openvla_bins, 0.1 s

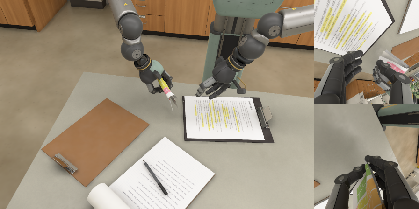R 25 -65 1044, 46 50 73, 64 -76 12, 0, tips 0 -6 143, 23 5 145, 0 11 147, -23 4 145. L 178 -47 967, -48 56 68, -75 15 -65, 35, tips 0 33 145, 23 -18 147, 0 -19 147, -23 -19 147. Camera 781, 0 -69 -73

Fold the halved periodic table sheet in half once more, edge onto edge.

131 127 128 134 141 132 1 128 128 128 128 128 128 128 127 128 128 128 128 128 129 127 122 136 138 39 128 125 128 128 128 128 128 128 128 128 129 128
